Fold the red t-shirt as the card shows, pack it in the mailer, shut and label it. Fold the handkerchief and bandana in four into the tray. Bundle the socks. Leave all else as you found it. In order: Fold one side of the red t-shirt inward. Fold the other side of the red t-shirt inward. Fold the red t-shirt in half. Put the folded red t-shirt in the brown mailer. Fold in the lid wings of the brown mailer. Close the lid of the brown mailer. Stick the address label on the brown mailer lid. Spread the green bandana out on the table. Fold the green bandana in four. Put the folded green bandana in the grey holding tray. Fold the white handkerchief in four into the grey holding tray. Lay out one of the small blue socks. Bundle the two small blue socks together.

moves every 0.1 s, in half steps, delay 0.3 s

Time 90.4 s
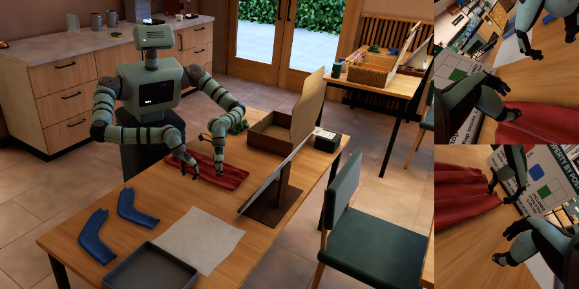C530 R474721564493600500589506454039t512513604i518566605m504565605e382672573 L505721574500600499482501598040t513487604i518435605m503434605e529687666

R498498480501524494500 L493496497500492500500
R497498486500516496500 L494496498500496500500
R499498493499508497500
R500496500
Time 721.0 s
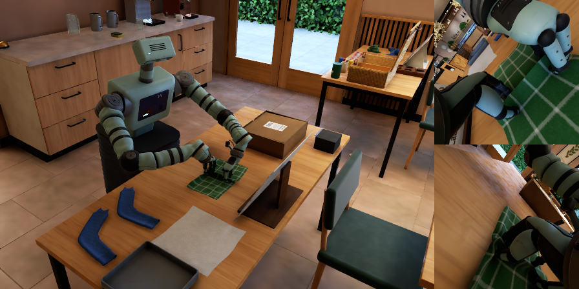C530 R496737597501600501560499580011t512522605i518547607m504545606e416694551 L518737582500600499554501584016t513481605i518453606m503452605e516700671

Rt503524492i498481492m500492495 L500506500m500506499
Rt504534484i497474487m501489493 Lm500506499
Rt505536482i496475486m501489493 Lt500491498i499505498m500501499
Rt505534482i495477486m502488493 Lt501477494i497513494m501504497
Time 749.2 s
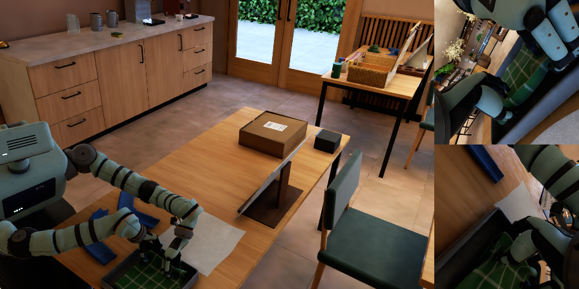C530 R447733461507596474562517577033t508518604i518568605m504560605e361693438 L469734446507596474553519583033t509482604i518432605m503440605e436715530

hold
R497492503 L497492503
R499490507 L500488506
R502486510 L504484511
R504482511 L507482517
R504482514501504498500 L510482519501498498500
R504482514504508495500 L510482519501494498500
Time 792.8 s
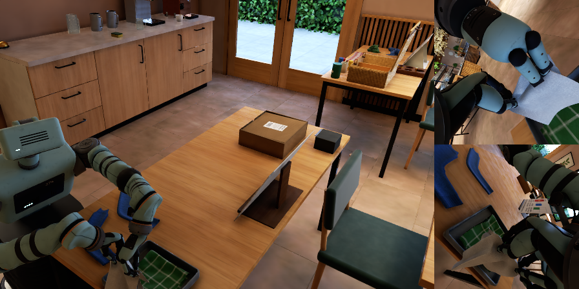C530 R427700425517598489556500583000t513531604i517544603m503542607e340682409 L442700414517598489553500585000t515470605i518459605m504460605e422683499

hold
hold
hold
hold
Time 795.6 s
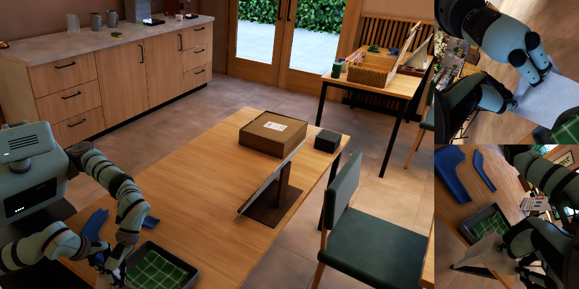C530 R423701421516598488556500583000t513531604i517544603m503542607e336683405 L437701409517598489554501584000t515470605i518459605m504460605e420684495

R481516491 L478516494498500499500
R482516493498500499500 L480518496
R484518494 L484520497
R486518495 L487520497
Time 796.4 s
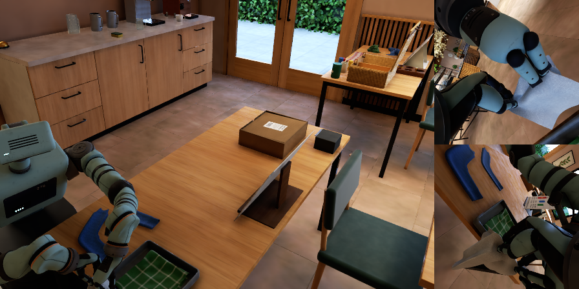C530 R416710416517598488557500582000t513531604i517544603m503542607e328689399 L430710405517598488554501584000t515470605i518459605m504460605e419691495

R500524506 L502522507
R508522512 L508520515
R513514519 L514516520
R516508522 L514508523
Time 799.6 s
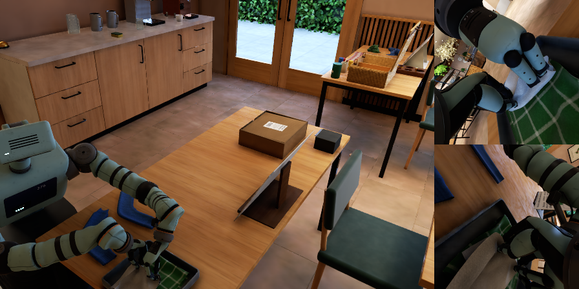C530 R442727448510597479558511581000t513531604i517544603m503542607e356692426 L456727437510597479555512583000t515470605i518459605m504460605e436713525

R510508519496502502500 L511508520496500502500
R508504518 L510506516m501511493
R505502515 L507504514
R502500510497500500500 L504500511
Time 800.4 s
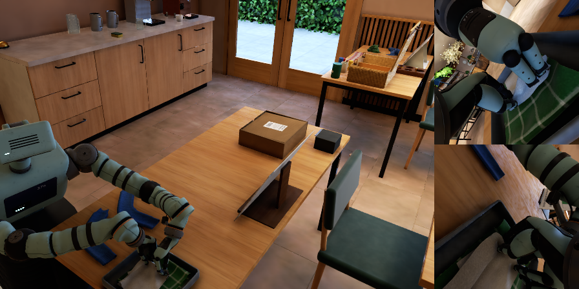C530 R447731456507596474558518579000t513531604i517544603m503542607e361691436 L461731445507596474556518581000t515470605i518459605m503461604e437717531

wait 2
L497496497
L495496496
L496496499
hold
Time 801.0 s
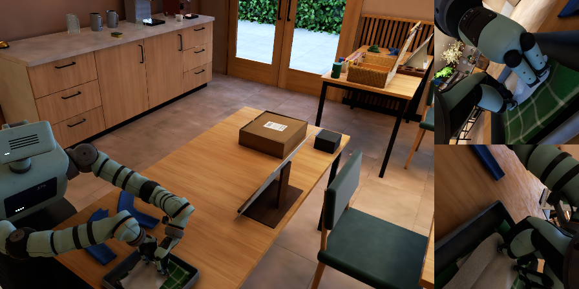C530 R447731456507596474558518579000t513531604i517544603m503542607e361691436 L461731444507596474556517581000t515470605i518459605m503461604e437717531

hold
Rt502523490i501496499m501494496
Rt496489500i501510501m501509500
Rt496486500i500510501
Ri500511501m501509499
Rt498492500i500513501m500509499
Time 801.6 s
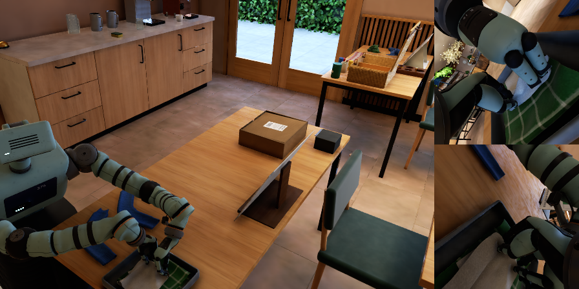C530 R447731456507596474558518579000t513532604i517545604m503543607e361691436 L461731444507596474556517581000t515470605i518459605m503461604e437717531

Ri500513501m500509499
Ri500510500m500507499
hold
Rm500502500
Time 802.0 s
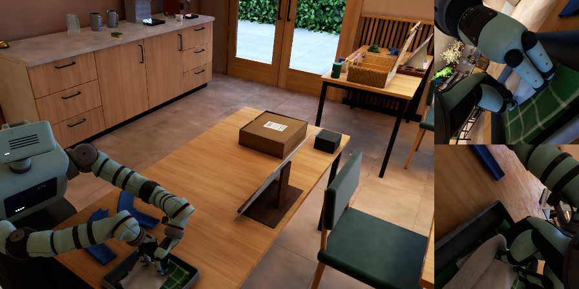C530 R447731456507596474558518579026t509519604i518560605m504554606e361691436 L461731444507596474556517581000t515470605i518459605m503461604e437717531

hold
hold
hold
hold
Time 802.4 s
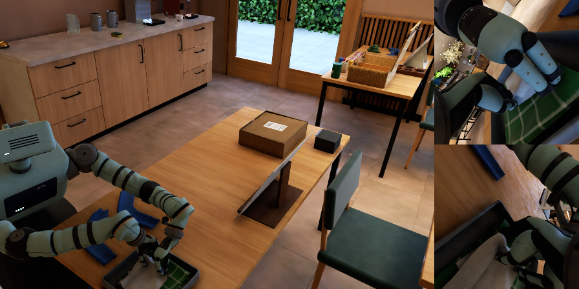C530 R447731456507596474558518579033t508518604i517568605m504560605e361691436 L461731444507596474556517581000t515470605i518459605m503461604e437717531

R493496499
R491496498
hold
hold
hold
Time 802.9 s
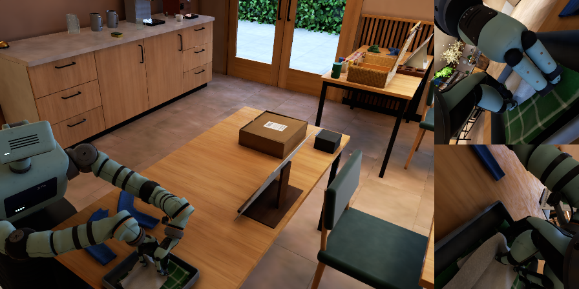C530 R447731456507596473559518579033t508518604i517568605m504560605e361692435 L461731444507596474556517581000t515470605i518459605m503461604e437717531

Lt496494497i499497500m501491500
Lt493513500i499492502
Li499492501m501491500
Lt496511500i500492501m500490500
Li500492501m500489501
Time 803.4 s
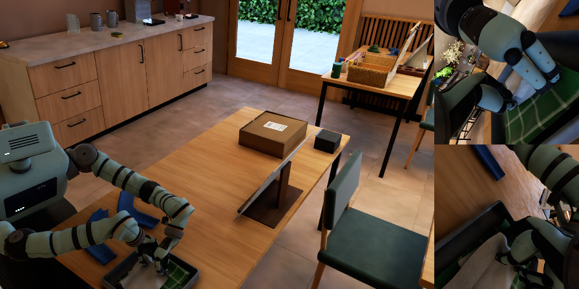C530 R447731456507596473558518579033t508518604i517568605m504560605e361692435 L461731444507596474556517581003t513470604i517456606m504454604e437717531

Li500492500m499490501
Li500492500
Li501492499
Li501492499
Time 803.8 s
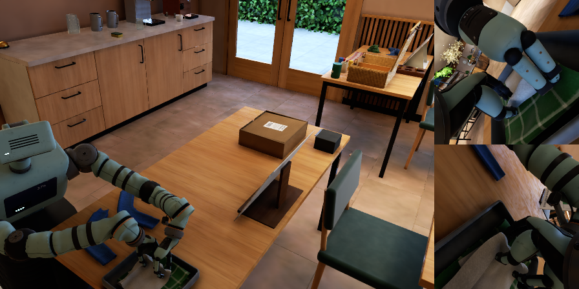C530 R447731456507596473558518579033t508518604i517568605m504560605e361692435 L461731444507596474556517581025t509481604i517446607m504442605e437717531

Li501491499
Li500494499
hold
hold
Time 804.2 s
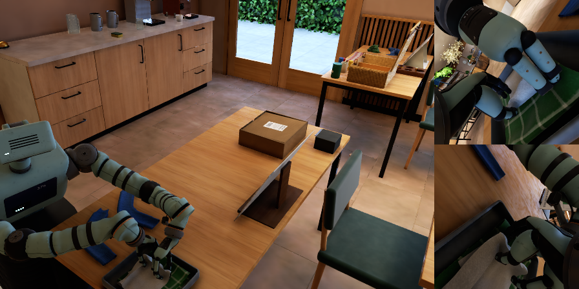C530 R447731456507596474558518579033t508518604i517568605m504560605e361692435 L461731444507596474556517581032t509482604i518434606m503440605e437717531

R497492503 L499492504
R499488507 L500486506
R502482510501500498500 L503482508
R504478511501502498500 L507480514
R502478513503504497500 L510476516500496500500
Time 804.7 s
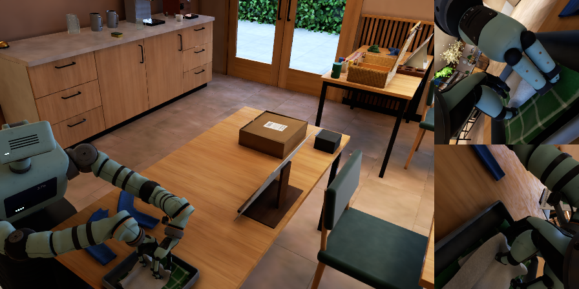C530 R447731456507596474558518579033t508518604i517568605m504560605e361691436 L461731445507596474556517581033t509482604i518433605m503440605e437716531

R499478513504508495500 L511476518503492500500
R495476509504512495500e497490492 L511478520503490500500
R493478508505512494500e493490483 L511478520501488498500
R492478506508514494500e490498481 L510476519503486500500
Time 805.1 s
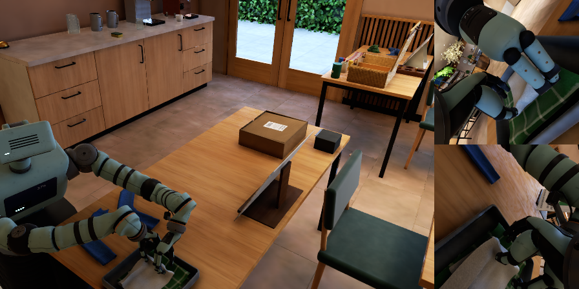C530 R449727459508597475561515578033t508518604i517568605m504560605e362689438 L464727448508596475554517582033t509482604i518433605m503440605e439714534

R489478506509516492500 L510476519504484498500
R488476505508518491500 L510476519504482498500
R486476504509518492500 L510478519504482498500
R485476502511518491500 L511476518504482498500
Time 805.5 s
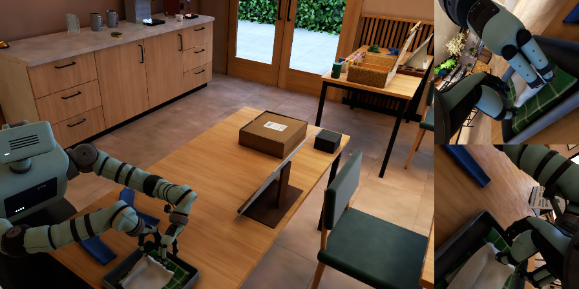C530 R448723460509597479569509572033t508518604i517568605m504560605e359687432 L467722452511597478545515588033t509482604i518433605m503440605e440712538

R485478502511520491500 L511476518506480500500
R484478500509518492500 L510476516504480498500
R484480500509516492500 L507480514503482500500
R487484499507514492500 L505484512503486500500
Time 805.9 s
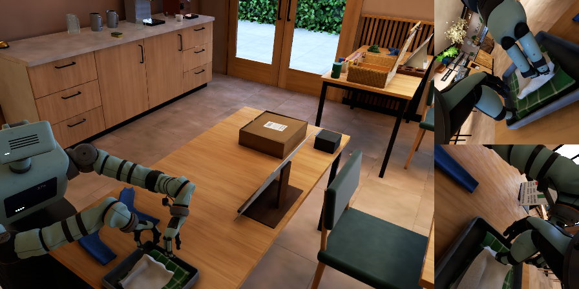C530 R446718461514598484579499561033t508518604i517568605m504560605e355686425 L470718456514597483532512594033t509482604i518433605m503440605e442709542

R490488499504510495500 L503486508503492500500
L499490504501496498500
R496496499503502500500
R497496500 L497498500
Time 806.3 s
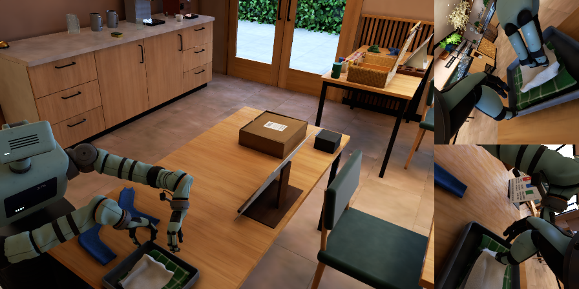C530 R444715461517598488586491551033t508518604i517568605m504560605e352685421 L472715459516598487520509597033t509482604i518433605m503440605e443707544

R497496500500500500500
hold
hold
R493496496500494500500t504493500m500508500
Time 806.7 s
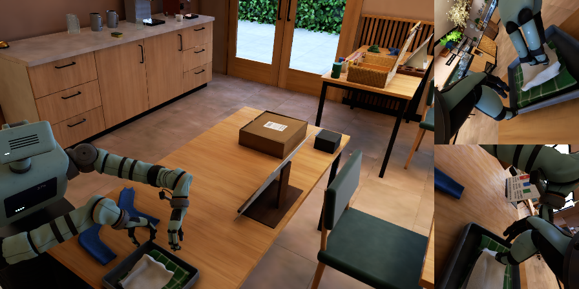C530 R444714461517598489586490549033t508518604i517568605m504560605e352685421 L472714460517598488519509598033t509482604i518433605m503440605e443707545

R491498489499488502500t504487500i500506500m500514500
R489500482499484504500t504483500i500511500m500518500
R487500478499480504500t502482500i500516500m500518500
R486502477499478504500t501484499i500512500m500515499
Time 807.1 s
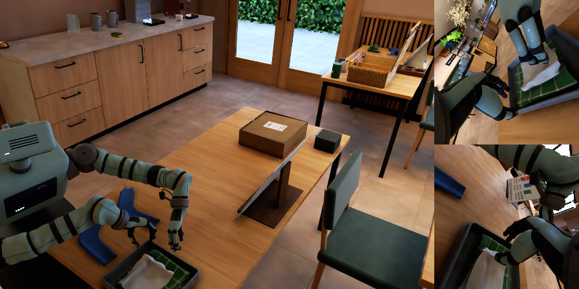C530 R443714460517598489584491553043t511512604i517569605m504567605e352686420 L472714460517598488519509598033t509482604i518433605m503440605e443707545

R484506476498478506500m500509500
R485508474498480506500i500504500
R486510477499482504500
R487512478499484504500
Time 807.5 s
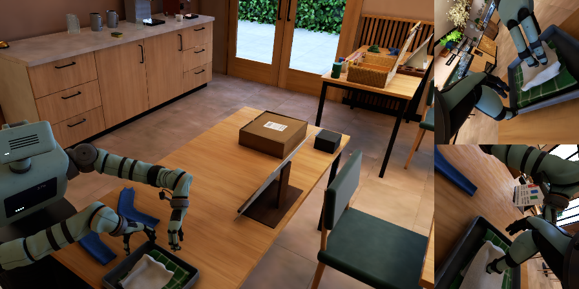C530 R440716455515598491575495566080t513493604i518585605m504586605e350688418 L472714460517598488519509598033t509482604i518433605m503440605e443707545

R489512480499488504500
R490512484500490503500
R490516484500492503500
R491518486
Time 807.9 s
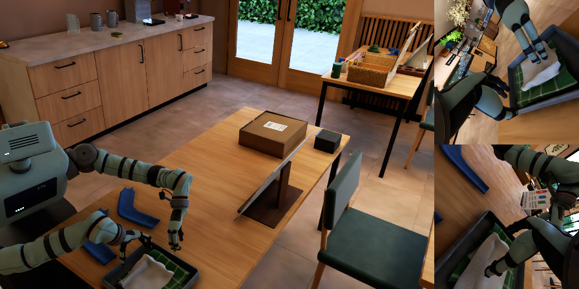C530 R438719450513599492566498575080t513491603i518586605m504588606e350691418 L472714460517598488519509598033t509482604i518433605m503440605e443707545

R494516489500498500500
R494514492
R494510495500498500500
R497502497
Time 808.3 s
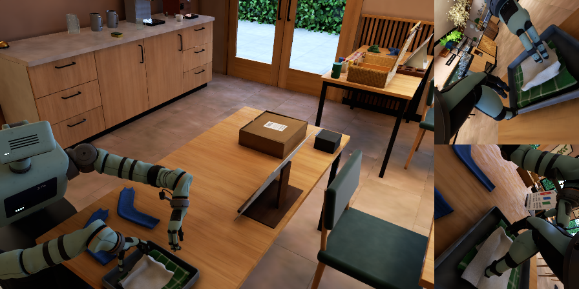C530 R437723447512599492563499578080t513491603i518586605m504588606e349694417 L472714460517598488519509598033t509482604i518433605m503440605e443707545

hold
hold
hold
hold
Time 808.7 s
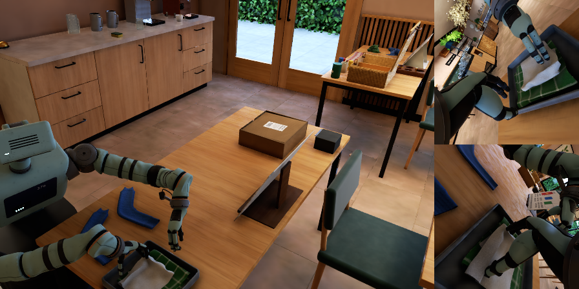C530 R437725446512599493562499578080t513491603i518586605m504588606e349695417 L472714460517598488519509598033t509482604i518433605m503440605e443707545

R497498500
R497500500
R497504500
R497506500
R497508500499500502500
R499508502
R499508504
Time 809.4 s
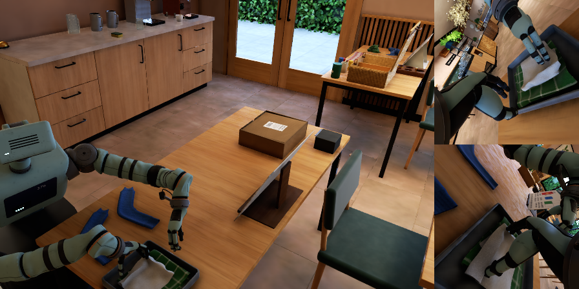C530 R437726446512599492562499578080t513491603i518586605m504588606e349696417 L472714460517598488519509598033t509482604i518433605m503440605e443707545

R499506504
R500504506
R502504507
R502504507
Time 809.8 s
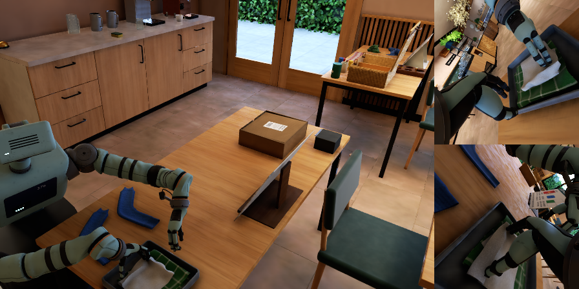C530 R437729447511599492562500578080t513491603i518586605m504588606e349697418 L472714460517598488519509598033t509482604i518433605m503440605e443707545

R502504507
R501504508
R501504508
R502502507
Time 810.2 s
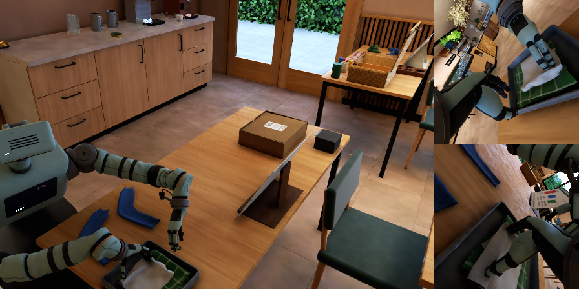C530 R439731448511599492562500578080t513491603i518586605m504588606e350697419 L472714460517598488519509598033t509482604i518433605m503440605e443707545

R500504506
R499506504
R499506504
R497506503
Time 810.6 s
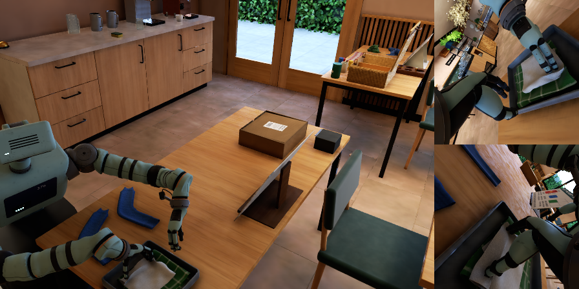C530 R440732449511599492562500578080t513491603i518586605m504588606e351698420 L472714460517598488519509598033t509482604i518433605m503440605e443707545

R499508502i500502499
R497506500
R497506500i500503499
hold
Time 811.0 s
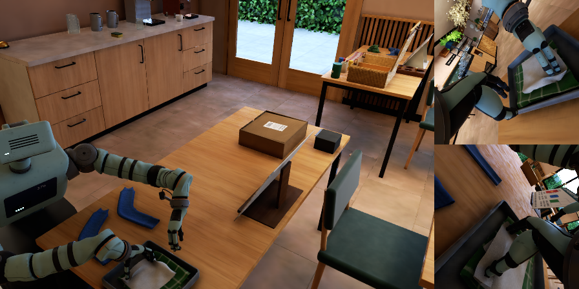C530 R440734450511599492562499578080t513491603i518586605m504588606e352699421 L472714460517598488519509598033t509482604i518433605m503440605e443707545

Ri501504499
hold
hold
hold
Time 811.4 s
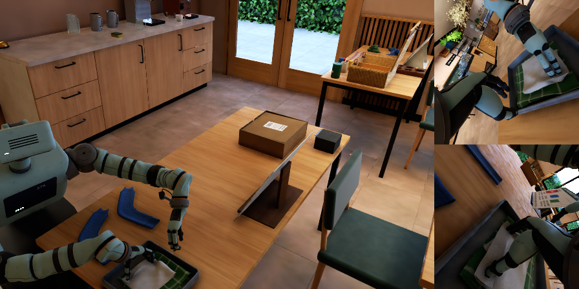C530 R440735450512599492562499578080t513491603i517588605m504588605e351700421 L472714460517598488519509598033t509482604i518433605m503440605e443707545

hold
R496496499i501500500 L496494505
R496488499e502488501 L495494509
R496476502m499500500 L494492513
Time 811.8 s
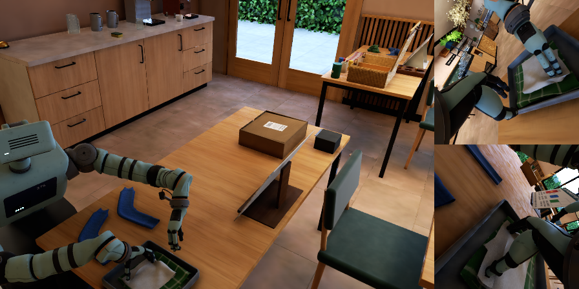C530 R440735450512599493562499578080t513491603i518589604m504588605e351700421 L472714460517598488519509598033t509482604i518433605m503440605e443707545

R496464502i500499500 L493490518500498500500
R492458501i499499500 L490490523500494503500
R489458501 L488492526500490503500
R486458501m501500500 L485494529502486504500
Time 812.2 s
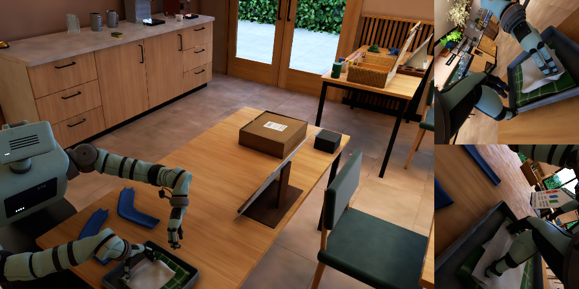C530 R440730450511599492562499578080t513491603i518588604m503588605e352697420 L471713463517598488518509598033t509482604i518433605m503440605e443707548

R483460501500502500500 L486494531502482507500
R480466501 L485494532500482506500
R477470502500504500500 L485496535500484506500
R473474503503508500500 L485496535502484507500
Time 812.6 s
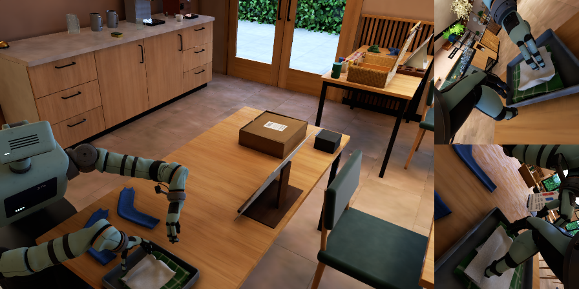C530 R438723450511599492563500578080t513491603i518588604m503588605e350692418 L469713469515598490508509599033t509482604i518433605m503440605e443706555

R470476503504512501500 L485496535502484507500
R467478501503516503500 L485496535502486507500
R466480502503520503500 L487496536502486507500
R465484504504522501500 L487496536502488504500
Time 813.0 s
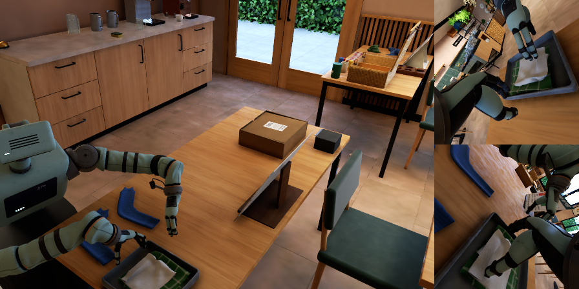C530 R433717451511599492567499574080t513491603i518588604m504588605e346690414 L466713477512599492495508600033t509482604i518433605m503440605e443705565

R468486504506520502500 L487496534502490504500
R473490503503516503500 L490496526502492504500
R480494501502512501500 L493496518502494504500
R489496501502506501500 L495498509
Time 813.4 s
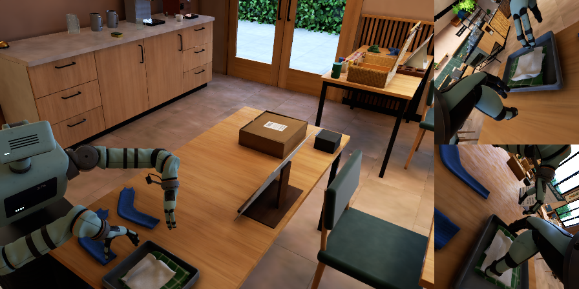C530 R426714452508599494578498562080t513491603i518588604m504588605e341686408 L463713485509599494485507599033t509482604i518433605m503440605e441702574

hold
hold
hold
hold
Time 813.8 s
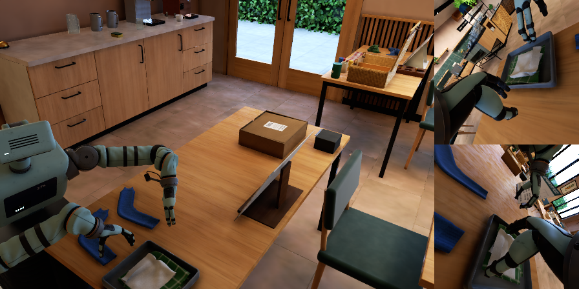C530 R423714452507600494582498558080t513491603i518588604m504588605e339685407 L463713487507600495482506598033t509482604i518433605m503440605e440701576

hold
hold
R498496499
hold
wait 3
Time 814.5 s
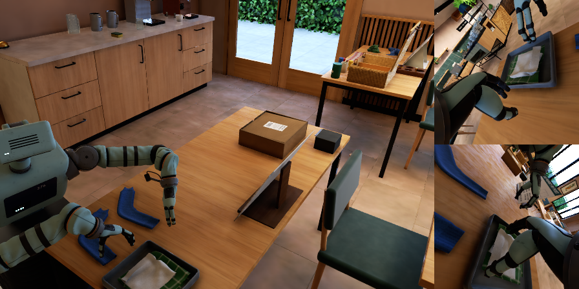C530 R423713452507600494582498558080t513491603i518588604m504588605e339685407 L463713487507600495482506598033t509482604i518433605m503440605e440701576

R496498499 B500499501
R495498496500502500500 B500499503
R495496493 B499499504
R495496493500502500500 B499498505
R492496491500504500500 B499497507
R492496488 B499497508
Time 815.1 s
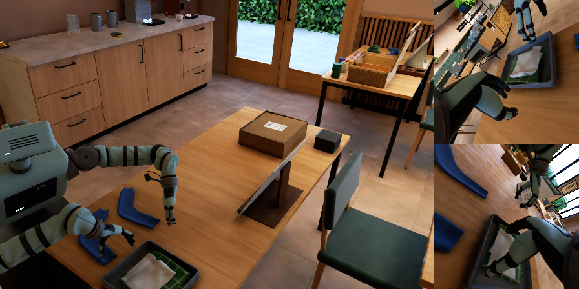C530 R423714452507600494582498558080t513491603i518588604m504588605e339685407 L463713488507600495482506598033t509482604i518433605m503440605e440701577

R494498486500504500500 L497496500 B498497509
R492498485500504500500 B498497511
R490496485500504500500 B498496512
R490496482500506500500 B498495513
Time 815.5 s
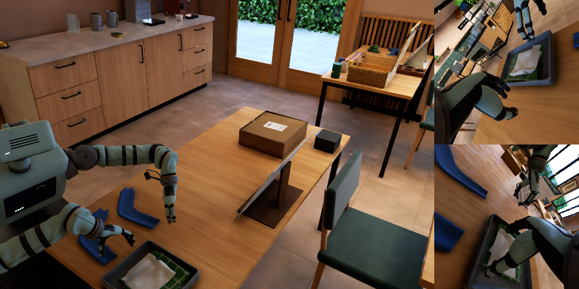C530 R423714451506600494582498557080t513491603i518588604m504588605e339685406 L463713491507600495479506598033t509482604i518433605m503440605e437701580

R490496479500506500500 B498495514
R491496477500506500500 B498495515
R492498477500506500500 B497494516
R489498477500506500500 B497494517
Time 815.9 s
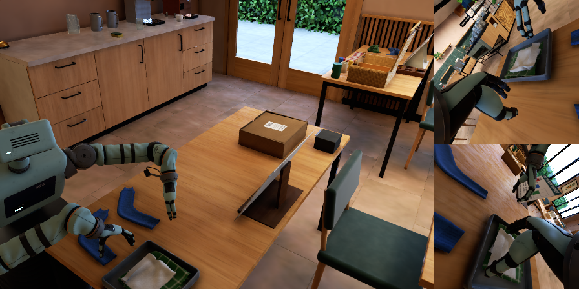C530 R423713452506600494582498557080t513491603i518588604m504588605e340685404 L462713496507600496476506597033t509482604i518433605m503440605e433701585

R487496474499508499500 B497494518
R487496474499508499500 B497494519
R487496471500508500500 B497493520
R488496471500508500500 B497493521
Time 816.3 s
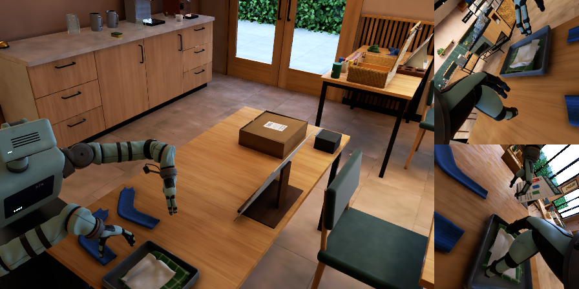C530 R423713451506600494582498558080t513491603i518588604m504588605e341685403 L461713503507600496471506595033t509482604i518433605m503440605e428701591

R486498470500508500500 B497493522
R486498470500508500500 B496492522
R487496467500510500500e478496484 B496492522
R483496468500510500500 B496492523
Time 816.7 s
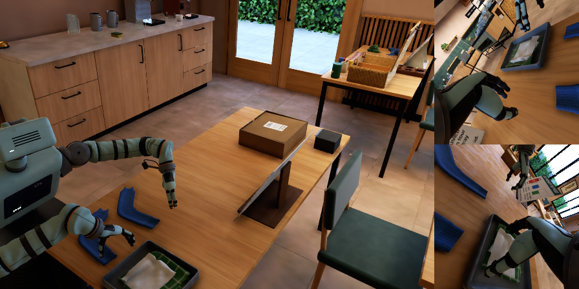C530 R423713452507600494582498558080t513491603i518588604m504588605e342685401 L460713514508600496464506593033t509482604i518433605m503440605e421701597

R486496468500510500500 B496492523
R487498468500510500500 B497492524
R487498466500508500500 B497492524
R487498465500508500500 B496491524
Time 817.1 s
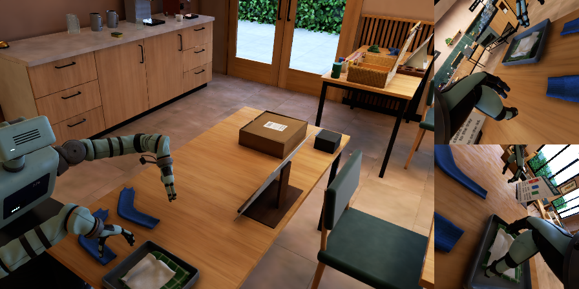C530 R423714452507600494582498557080t513491603i518588604m504588605e343684398 L457713522508600497458506591033t509482604i518433605m503440605e412701604

R484496467500510500500 B496491524
R482496466500510500500 B496492524
R486496467500510500500 B496492524
R487496468500510500500 B496492524
